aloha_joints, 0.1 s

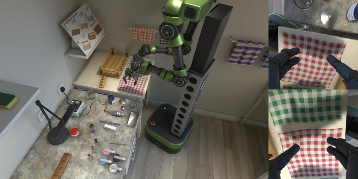R joints -45 1 98 -17 -62 -153, 422 83 106, 0 0 -100, -93 -36 0, 60, tips 0 -39 146, 12 38 146, -12 38 147. L joints 7 -26 122 -15 -58 -157, 354 281 109, 0 0 -100, 89 45 0, 60, tips 0 39 145, 12 -38 146, -12 -38 146. Torso joints 746. Base. Camera -340 1166 1219, 41 -55 -73, -80 -60 0
[0.129, -0.461, 2.135, -0.257, -1.017, -2.741, 0.47, 0.000, 0.039, 0.145, 0.012, -0.038, 0.146, -0.012, -0.038, 0.146, -0.791, 0.023, 1.703, -0.303, -1.089, -2.668, 0.47, 0.000, -0.039, 0.146, 0.012, 0.038, 0.146, -0.012, 0.038, 0.147, 0.746, 0.000, 0.000, 0.000]

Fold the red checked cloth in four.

[0.129, -0.460, 2.126, -0.258, -1.011, -2.738, 0.48, 0.000, 0.039, 0.146, 0.012, -0.038, 0.147, -0.012, -0.038, 0.147, -0.793, 0.024, 1.698, -0.306, -1.086, -2.664, 0.48, 0.000, -0.039, 0.146, 0.012, 0.038, 0.147, -0.012, 0.037, 0.147, 0.746, 0.000, 0.000, 0.000]
